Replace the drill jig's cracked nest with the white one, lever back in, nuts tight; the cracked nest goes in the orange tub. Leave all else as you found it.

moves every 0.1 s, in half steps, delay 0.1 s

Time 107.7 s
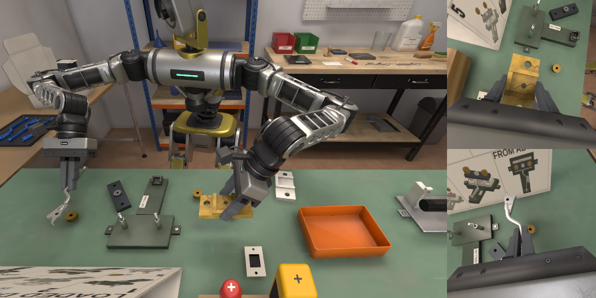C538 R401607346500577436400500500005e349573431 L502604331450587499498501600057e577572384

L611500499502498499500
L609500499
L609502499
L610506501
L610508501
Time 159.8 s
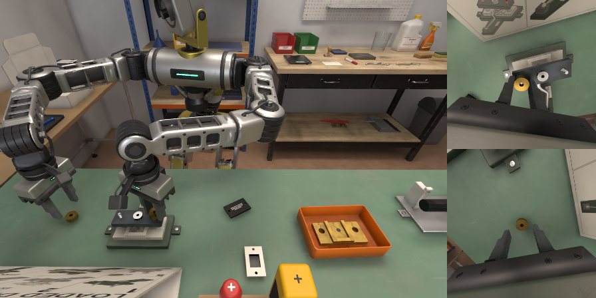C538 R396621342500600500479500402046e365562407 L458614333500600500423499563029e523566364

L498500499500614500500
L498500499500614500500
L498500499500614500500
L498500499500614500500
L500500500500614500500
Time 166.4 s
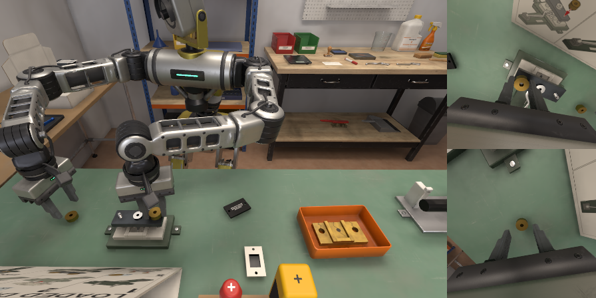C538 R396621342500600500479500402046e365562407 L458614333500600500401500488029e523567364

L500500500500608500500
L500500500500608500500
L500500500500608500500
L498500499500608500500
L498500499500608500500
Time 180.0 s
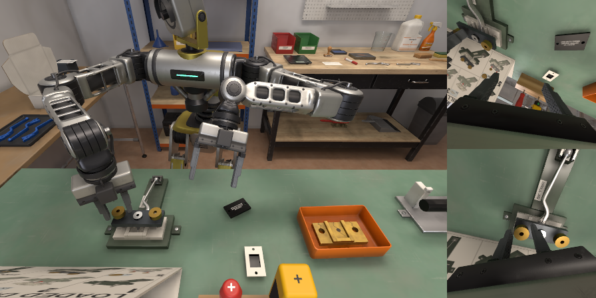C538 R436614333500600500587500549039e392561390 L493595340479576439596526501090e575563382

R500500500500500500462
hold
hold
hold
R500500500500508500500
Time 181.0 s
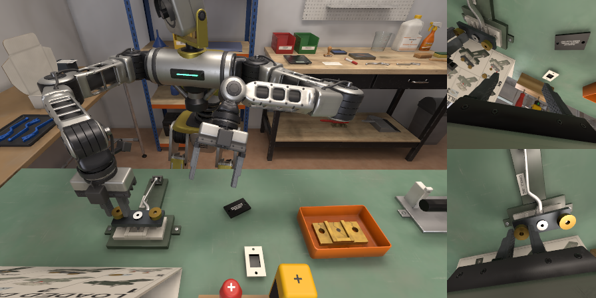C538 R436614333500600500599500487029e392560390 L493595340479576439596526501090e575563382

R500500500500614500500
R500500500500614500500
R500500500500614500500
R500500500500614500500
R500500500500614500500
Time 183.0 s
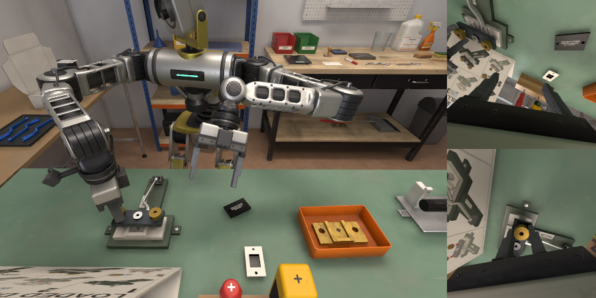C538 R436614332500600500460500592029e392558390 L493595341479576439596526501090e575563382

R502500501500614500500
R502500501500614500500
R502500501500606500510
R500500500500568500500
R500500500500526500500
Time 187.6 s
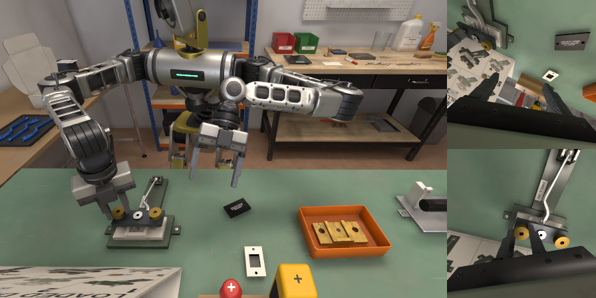C538 R436614333500600500588500547029e392561390 L493595340479576439596526501090e575563382

R500500500500610500500
R500500500500614500500
R500500500500614500500
R500500500500614500500
R500500500500614500500e502492499
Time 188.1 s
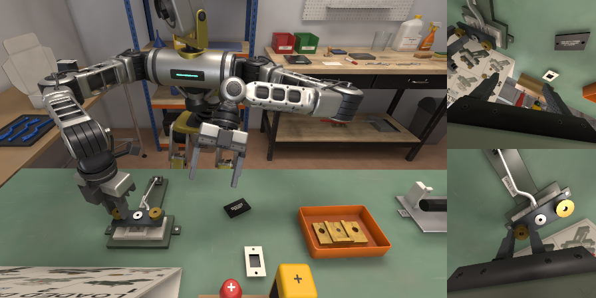C538 R436614333500600500590500457029e392561389 L493595340479576439596526501090e575563382

R500500500500614500500
R500500500500614500500
R500500500500614500500
R500500500500614500500
R500500500500614500500
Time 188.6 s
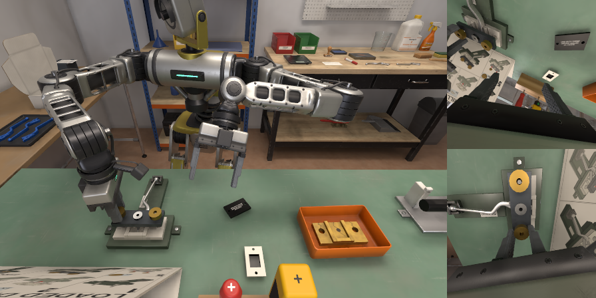C538 R436614333500600500498500400029e392559390 L493595340480576439596526501090e575564382

R500500500500614500500
R500500500500614500500
R500500500500614500500
R500500500500614500500
R500500500500614500500
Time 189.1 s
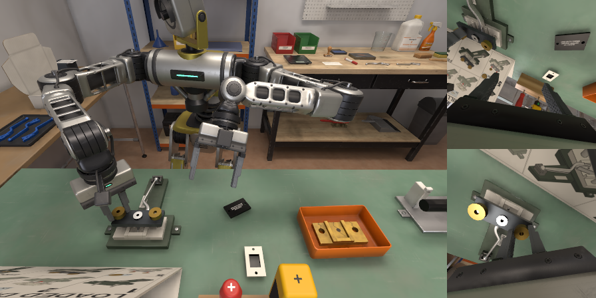C538 R436614332500600500413500451029e392559390 L493595340479576439596526501090e575564382

R500500500500614500500
R500500500500614500500
R500500500500614500500
R500500500500614500500
R500500500500614500500
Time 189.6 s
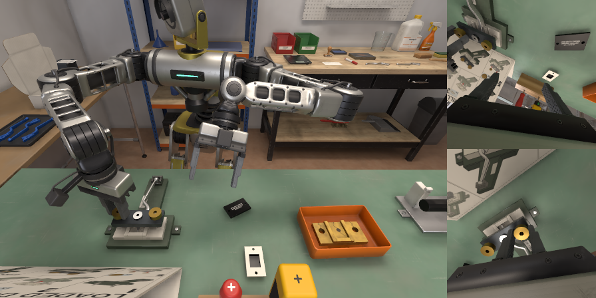C538 R436614332500600500409500542029e392559390 L493595340479576439596526501090e575564382

R500500500500614500500
R500500500500614500500
R500500500500614500500
R500500500500614500500e502488499
R500500500500614500500
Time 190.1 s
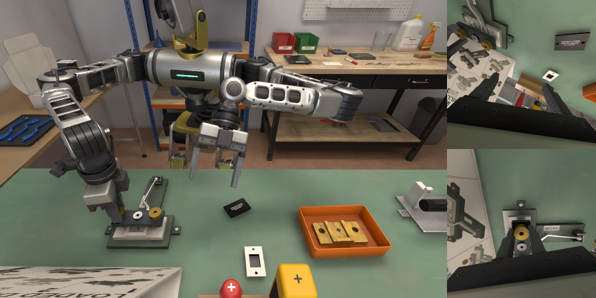C538 R436614333500600500490500600029e392558390 L493595340479576439596526501090e575564382

R500500500500606500510
R500500500500568500500
R500500500500526500500
hold
hold
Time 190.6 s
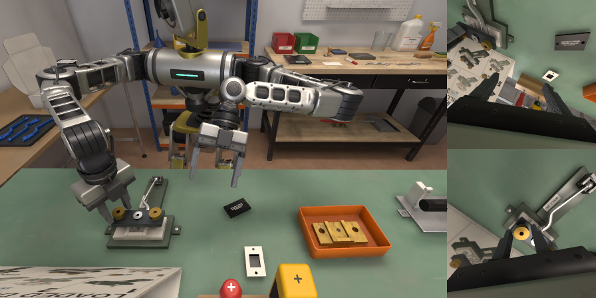C538 R436614333500600500558500581039e392556390 L493595341479576439596526501090e575563382

hold
R500500500500454500500
R500500500500408500500
R500502500500388500500
R500502500500386500500
R500500500500386500500
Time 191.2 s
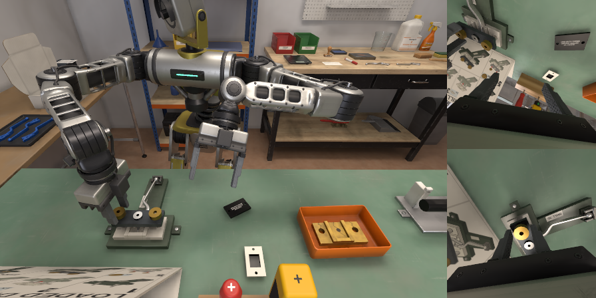C538 R436614333500600500499500600039e392557390 L493595340479576439596526501090e575563382

R500498500500386500500
R500500500500386500500
R500500500500386500500
R500500500500386500500
R500500500500386500500
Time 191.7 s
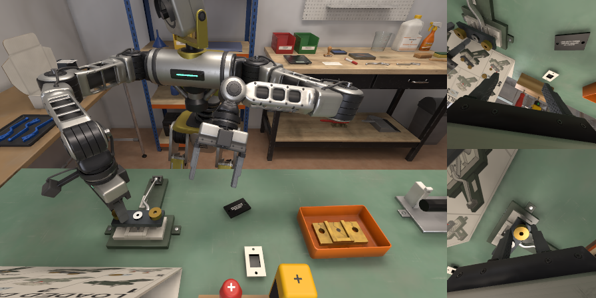C538 R436614333500600500418500558039e392558390 L493595340479576439596526501090e575563382

R500500500500386500500
R500500500500386500500
R500500500500386500500
R500500500500386500500
R500500500500386500500
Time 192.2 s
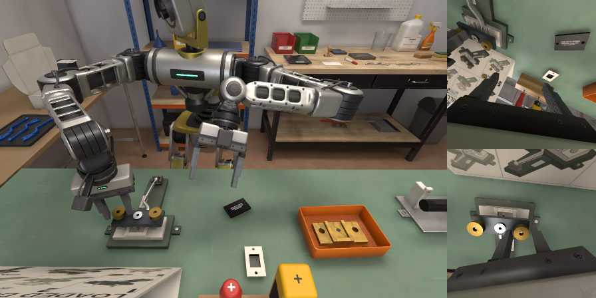C538 R436614333500600500414500449039e392559389 L493595340479576439596526501090e575563382

R500500500500386500500
R500500500501386498500
R500500500501386498500
R500500500500388500500
R500500500500388500500
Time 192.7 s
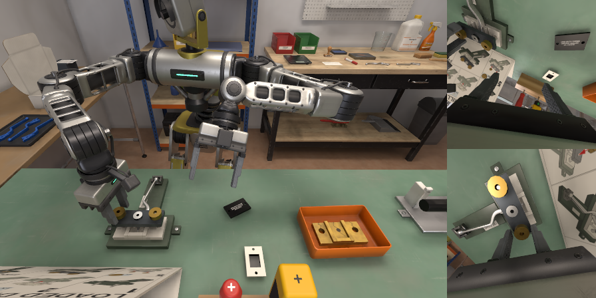C538 R436614333500600500500500400039e392560390 L493595340479576439596526501090e575563382

R500500500500386500500
R500500500500386500500
R500500500500386500500
R500500500500386500500
R500500500500386500500
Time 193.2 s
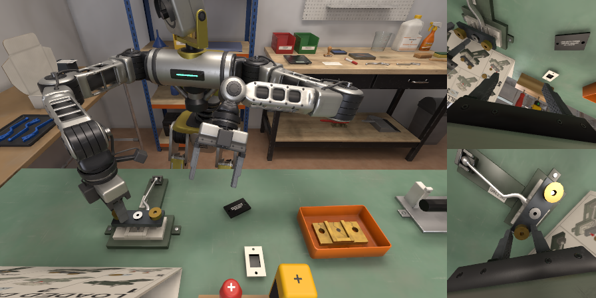C538 R436614333500600500581500441039e392560389 L493595340479576439596526501090e575563382

R500500500500386500500
R500500500500386500500
R500500500500394500500
R500500500500432500500
hold
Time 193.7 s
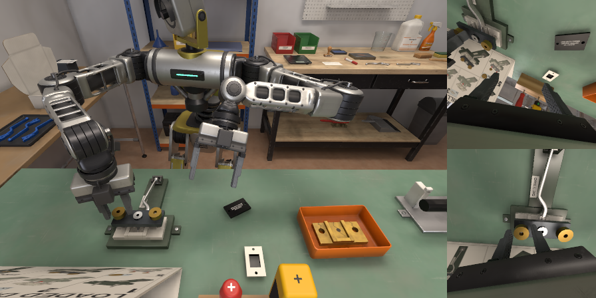C538 R436614333500600500592500538039e392561390 L493595340479576439596526501090e575563382

hold
R500500500500500500462
hold
hold
hold
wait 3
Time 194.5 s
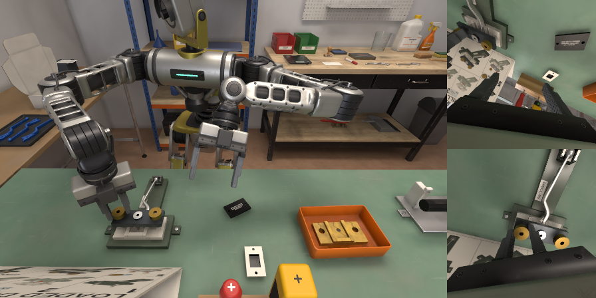C538 R436614333500600500587500548029e392561390 L493595340479576439596526501090e575563382

hold
R500500500500508500500
R500500500500546500500
R500500500500588500500
R500500500500610500500
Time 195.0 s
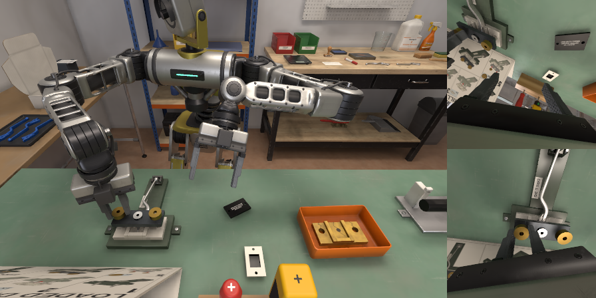C538 R436614333500600500598500518028e392561390 L493595340479576439596526501090e575563382

R500500500500614500500
R500500500500614500500
R500500500500614500500
R500500500500614500500e502490499
R500500500500614500500
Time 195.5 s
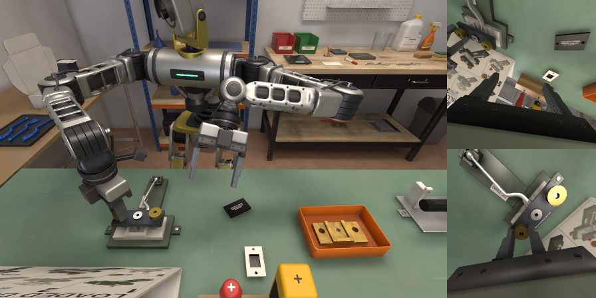C538 R436614333500600500573500431028e392561390 L493595340479576439596526501090e575563382

R500500500500614500500
R500500500500614500500
R500500500500614500500
R500500500500614500500
R500500500500614500500
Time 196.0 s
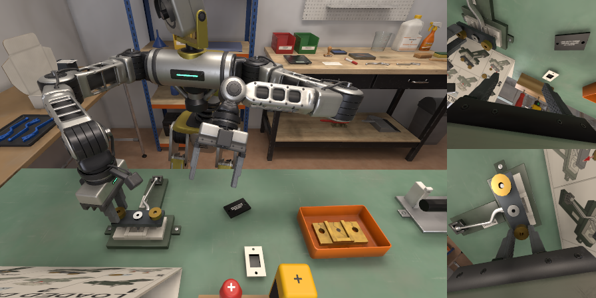C538 R436614333500600500467500406028e392559389 L493595340480576439596526501090e575563382

R500500500500614500500
R500500500500614500500
R500500500500614500500
R500500500500614500500
R500500500500614500500
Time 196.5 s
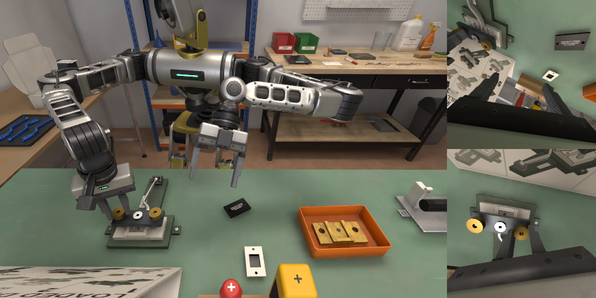C538 R436614333500600500402500481028e392559389 L493595340479576439596526501090e575563382

R500500500500614500500
R500500500500614500500
R500500500500614500500
R500500500500614500500
R500500500500614500500
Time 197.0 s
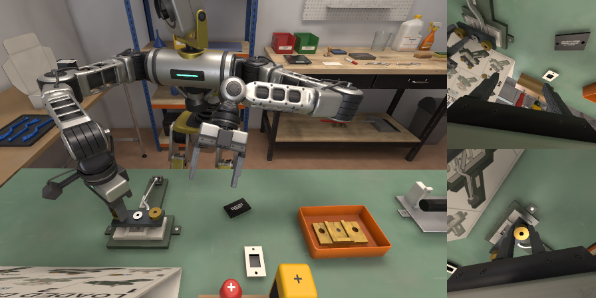C538 R436614333500600500434500575028e392559390 L493595340479576439596526501090e575563382

R500500500500614500500
R500500500500614500500
R500500500500614500500
R500500500500614500500
R500500500500606500510
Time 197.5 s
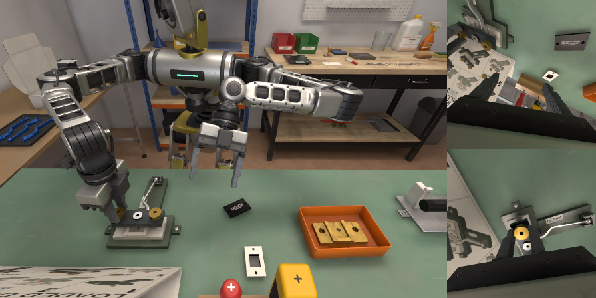C538 R436614333500600500531500595028e392558390 L493595340479576439596526501090e575563382

R500500500500568500500
R500500500500526500500
hold
hold
hold
R500500500500454500500
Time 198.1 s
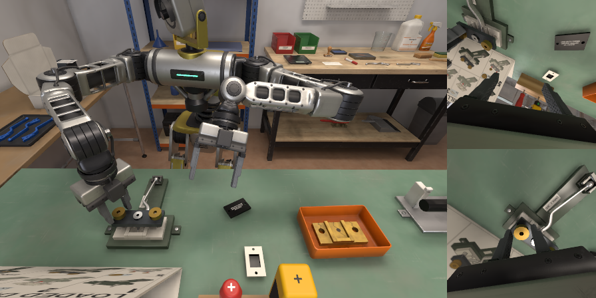C538 R436614333500600500558500581038e392558390 L493595340479576439596526501090e575563382

R500500500500408500500
R500502500500388500500
R500502500500386500500
R500500500500386500500
R500500500500386500500
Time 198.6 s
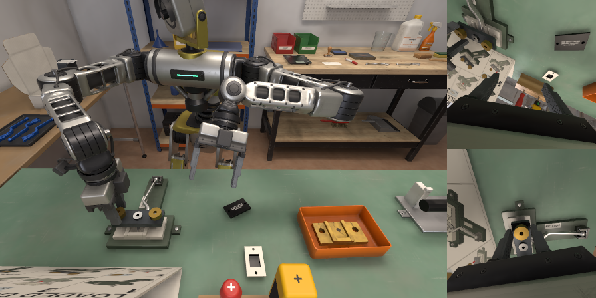C538 R436614333500600500478500598038e392559390 L493595340479576439596526501090e575563382

R500500500500386500500
R500500500500386500500
R500500500500386500500
R500500500500386500500
R500500500500386500500
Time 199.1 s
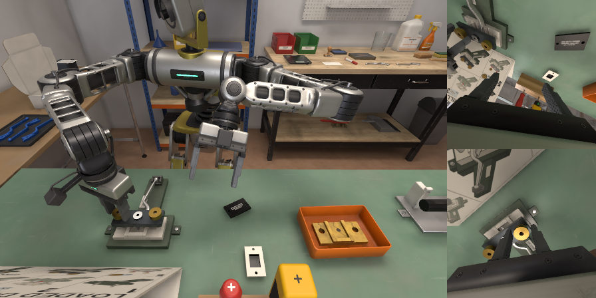C538 R436614333500600500402500520038e392560389 L493595340479576439596526501090e575563382

R500500500500386500500
R502500501498386499500
R502500501498386499500
R500500500500386500500
R498500499500386500500
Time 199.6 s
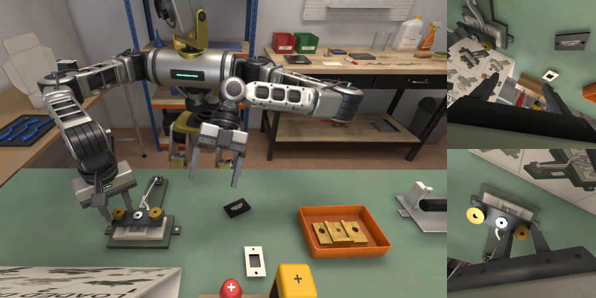C538 R436614333500600500426500433038e392560390 L493595341479576439596526501090e575563382

R500500500500386500500
R500500500500386500500
R500500500500386500500
R500500500500386500500
R500500500500386500500
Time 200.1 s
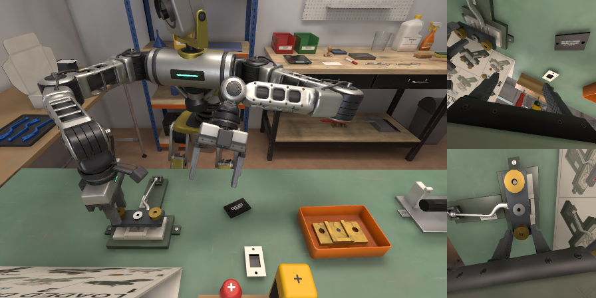C538 R436614333500600500531500405038e392561390 L493595340479576439596526501090e575563382

R500500500502386501500
R500500500502386501500
R500500500500386500500
R500500500500388500500
R500500500500388500500
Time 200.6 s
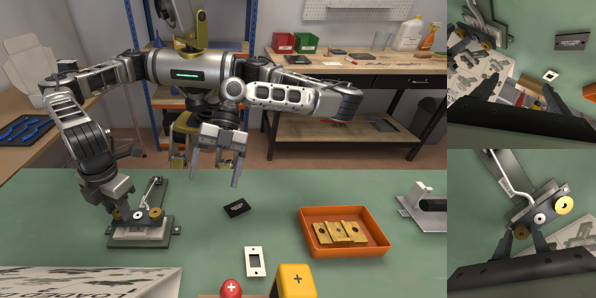C538 R436614333500600500595500469038e392561389 L493595340479576439596526501090e575563382

R500500500500386500500
R500500500500392500500
R500500500500432500500
hold
R500500500500496500500
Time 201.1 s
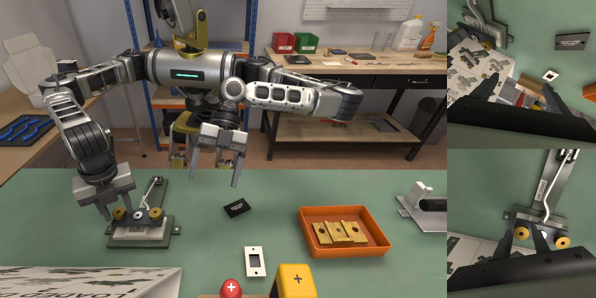C538 R436614333500600500588500548038e392561389 L493595340479576439596526501090e575563382

R500500500500500500462
hold
hold
hold
R500500500500508500500
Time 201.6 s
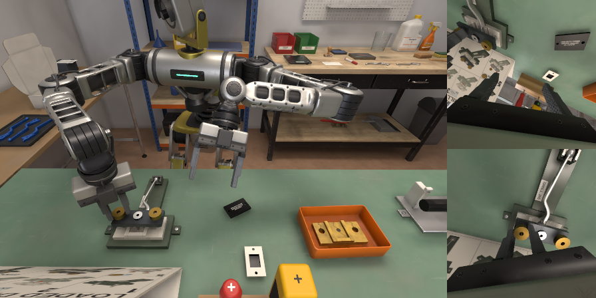C538 R436614333500600500588500548029e392561389 L493595340479576439596526501090e575563382

R500500500500546500500
R500500500500586500500e500494500
R500500500500606500500
R500500500500612500500
R500500500500612500500
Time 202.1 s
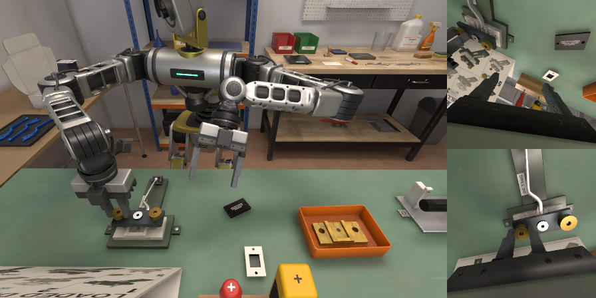C538 R436614333500600500599500488028e392561389 L493595340479576439596526501090e575563382

R500500500500612500500
R500500500500612500500
R500500500500612500500
R500500500500612500500
R500500500500612500500
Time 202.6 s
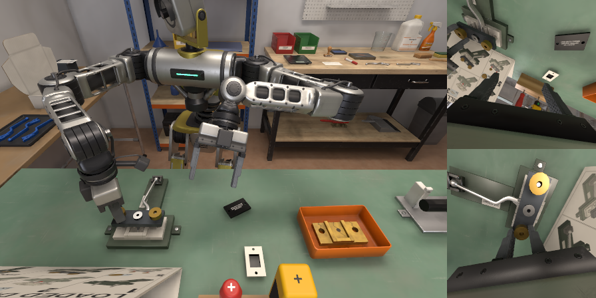C538 R436614333500600500542500409028e392561389 L493595340479576439596526501090e575563382

R500500500500612500500
R500500500500612500500
R500500500500612500500e502492499
R500500500500612500500
R500500500500612500500
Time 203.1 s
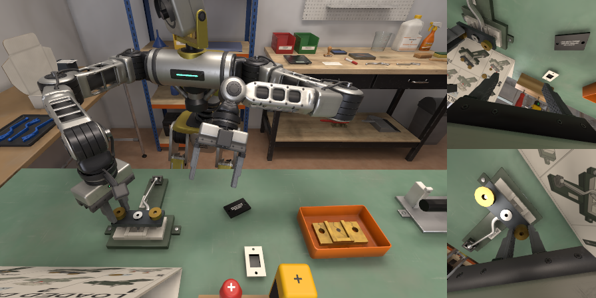C538 R436615333500600500436500423028e392560390 L493595341480576439596526501090e575564382

R500500500500612500500
R500500500500612500500
R500500500500612500500
R500500500500612500500
R500500500500612500500
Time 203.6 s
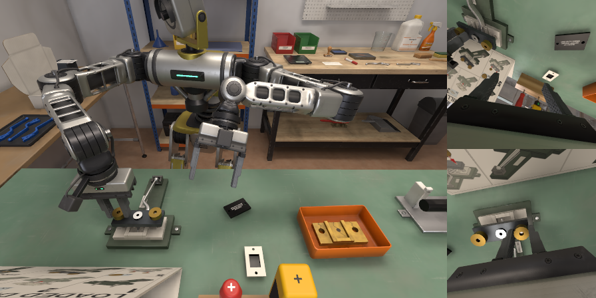C538 R436615333500600500400500505028e392559390 L493595340479576439596526501090e575564382

R500500500500612500500
R500500500500612500500
R500500500500612500500
R500500500500604500500
R500500500500566500500
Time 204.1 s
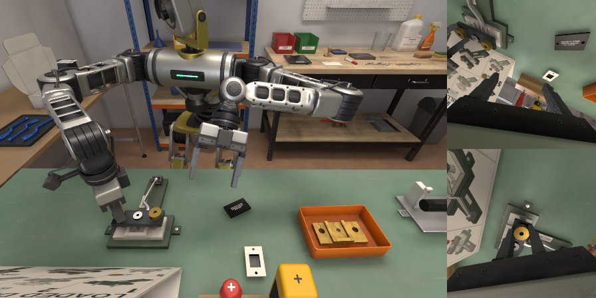C538 R436615333500600500452500587028e392559390 L493595340479576439596526501090e575564382

R500500500500526500500
hold
hold
R500500500500538500500
R500500500500574500500
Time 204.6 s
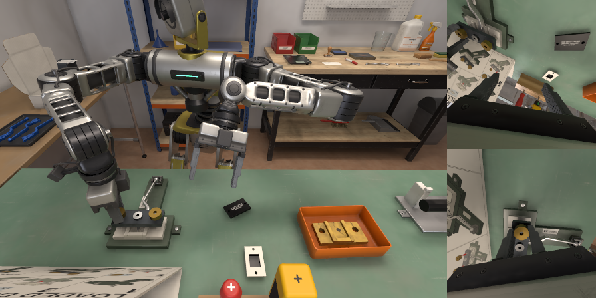C538 R436615333500600500471500596029e392558390 L493595340479576439596526501090e575564382

R500500500500590500500
R500500500500586500517
R500500500500556500500
R500500500500522500500
hold
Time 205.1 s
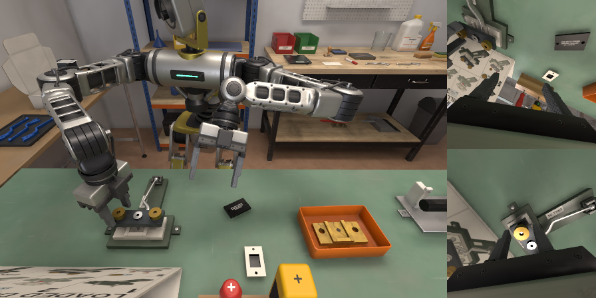C538 R436615333500600500533500594046e392558390 L493595340479576439596526501090e575564382

R500496500
R500474500
R498452501498498499540
R482444505491492504540
R462448508483484509540
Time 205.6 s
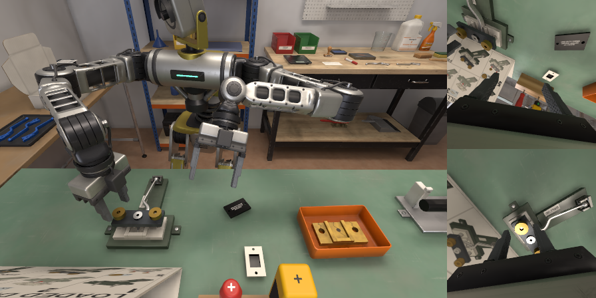C538 R435608333500600499533501595064e392556390 L493595340479576439596526501090e575564382

R450464508478478512511
R447482510475474514500
R447490511475474514500e438482540
R447490511475474514500
R447488511475474514500
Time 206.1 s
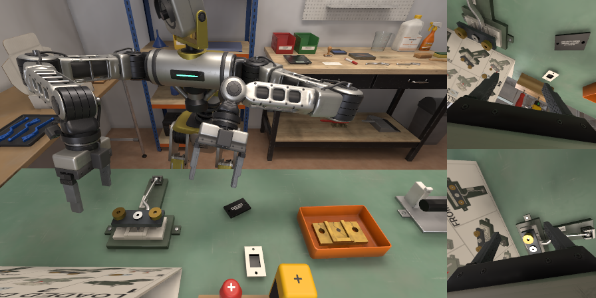C538 R421600336490596473508528596090e374548401 L493595340479576439596526501090e575563382

R447488511475474514500
R447486511474476511500
R447488511474476511500
R449488512475474514500
R451488511475474514500
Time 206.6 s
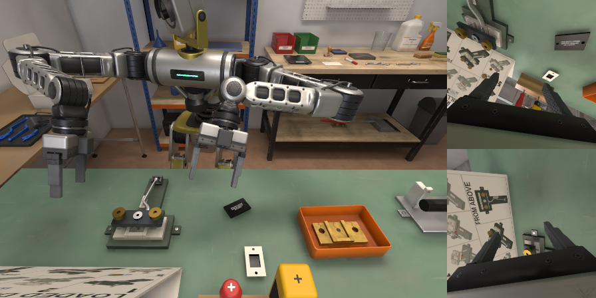C538 R408598338489587451484547587090e362549412 L493595341479576439596526500090e575563382

R455488510478478512500
R462490510481482509500
R477494506488490505500
hold
hold
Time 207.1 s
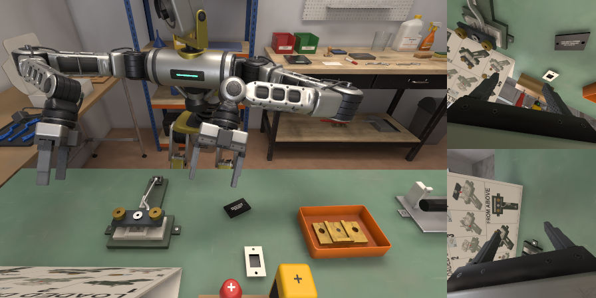C538 R399595341491576436467558574090e352552426 L493595341479576439596526501090e575563382

hold
hold
hold
hold
hold
